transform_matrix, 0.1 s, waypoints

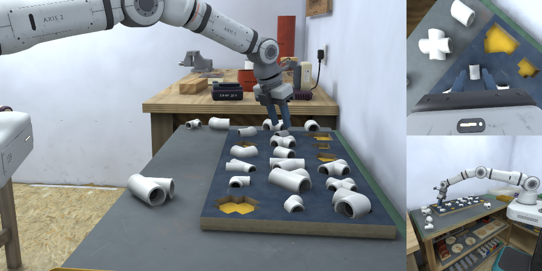R 827 316 78, 32 18 -93, 48 -88 0, 37. Base. Camera 404 -880 349, 16 96 -24, 99 -16 -1
matrix: 0.817 0.478 0.323 0.827 0.444 -0.879 0.177 0.316 0.368 -0.001 -0.930 0.078; gripper: 0.037
base: 0.000 0.000 0.000

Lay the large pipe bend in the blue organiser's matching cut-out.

matrix: 0.851 0.477 0.219 0.811 0.462 -0.879 0.121 0.310 0.250 -0.002 -0.968 0.126
